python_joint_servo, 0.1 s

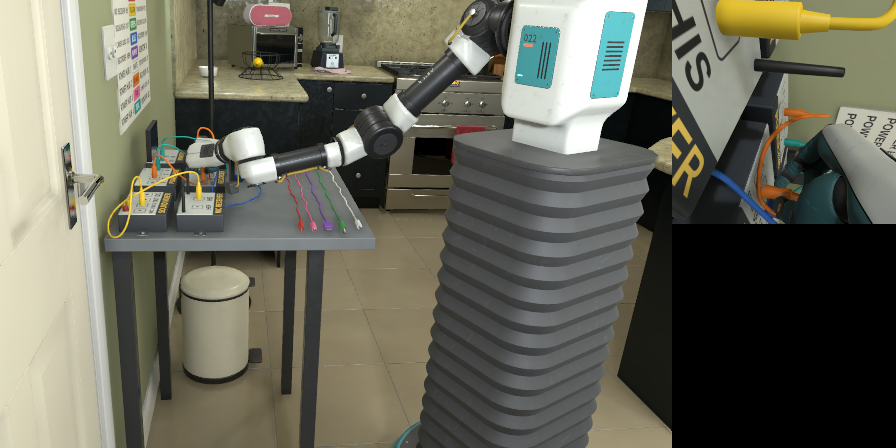R joints 27 28 47 -45 -54 27, 472 -657 912, -35 -74 -58, 86 -50 12, 0, tips 9 39 123, 16 59 126, 6 45 63, -10 43 56, -22 42 51. Torso joints 415. Base. Camera 1060 761 1338, -55 -76 -34, -82 56 6
arm.servo_j([0.465, 0.487, 0.827, -0.789, -0.946, 0.479])
arm.gripper.move(0.000)
arm.move_thumb(0.009, 0.039, 0.123)
arm.move_index(0.016, 0.059, 0.126)
arm.move_middle(0.006, 0.045, 0.063)
arm.move_ring(-0.010, 0.043, 0.056)
arm.move_little(-0.022, 0.042, 0.051)
torso.move(0.415)
base.move(0.000, 0.000, 0.000)

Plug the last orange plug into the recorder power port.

arm.servo_j([0.466, 0.488, 0.819, -0.777, -0.946, 0.471])
arm.move_thumb(0.019, 0.068, 0.109)
arm.move_index(0.022, 0.027, 0.109)
arm.move_ring(-0.010, 0.042, 0.056)
